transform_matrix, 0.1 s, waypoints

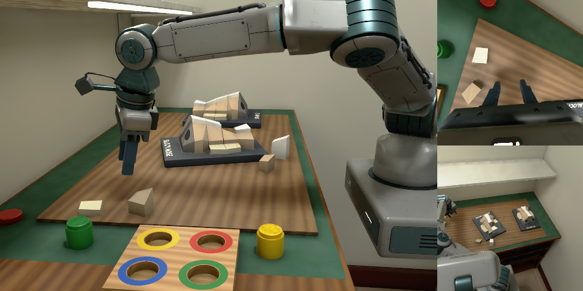R 660 223 77, 24 -13 -96, 41 -89 22, 42. Base. Camera 409 924 334, 10 -95 -30, -99 -10 0
matrix: 0.882 0.407 0.238 0.660 0.445 -0.886 -0.133 0.223 0.157 0.223 -0.962 0.077; gripper: 0.042
base: 0.000 0.000 0.000

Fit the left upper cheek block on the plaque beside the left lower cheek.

matrix: 0.951 0.173 0.256 0.710 0.182 -0.983 -0.012 0.284 0.250 0.058 -0.967 0.056
